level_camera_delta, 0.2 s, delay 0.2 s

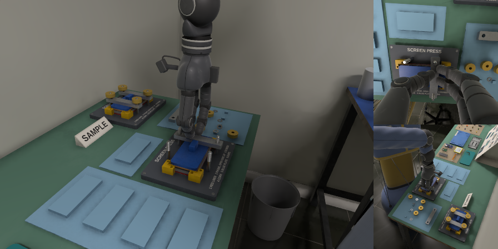R 23 291 490, 0 100 -1, 36 1 93, 0, tips 0 -12 176, 15 11 178, -15 11 178. Camera 1157, 2 50 87, 100 -4 0

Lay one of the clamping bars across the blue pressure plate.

R498474511500513500510t500495501i500505501m500505500
